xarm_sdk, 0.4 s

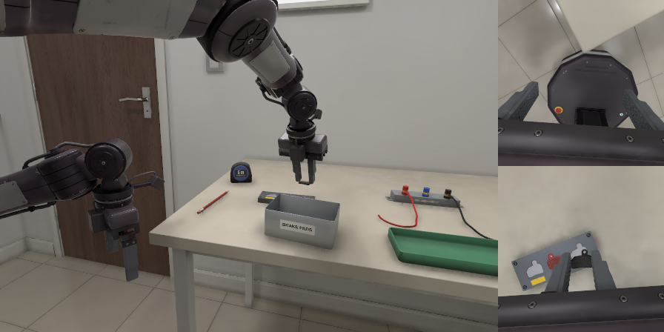R 734 -25 838, 34 10 -93, 29 -96 0, 26. L 294 88 723, 0 0 -100, 0 -100 0, 110. Camera 163 -444 1044, 64 72 -25, 75 -66 1
right.set_servo_cartesian([733.8, -24.8, 837.8, 179.9, -21.0, 17.0])
right.set_gripper_position(203)
left.set_servo_cartesian([294.4, 88.2, 722.9, -180.0, 0.1, 0.0])
left.set_gripper_position(850)

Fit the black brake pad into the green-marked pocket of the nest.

right.set_servo_cartesian([737.7, -18.7, 806.3, 180.0, -21.3, 32.1])
right.set_gripper_position(115)
left.set_servo_cartesian([294.4, 88.2, 723.0, -180.0, 0.1, 0.0])
